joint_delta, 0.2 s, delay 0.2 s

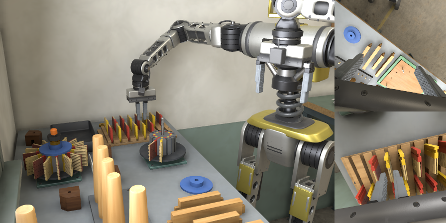R joints 84 99 -109 109 -98 67 -55, 284 -488 94, -1 0 -100, 92 -40 0, 15. L joints 118 46 -96 115 -67 95 -112, 369 164 349, 0 0 -100, 0 100 0, 110. Torso joints 490. Base. Camera 1144 577 585, -65 -69 -32, -73 69 0

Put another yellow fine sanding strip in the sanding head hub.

R496497498498499494502500 B500500500
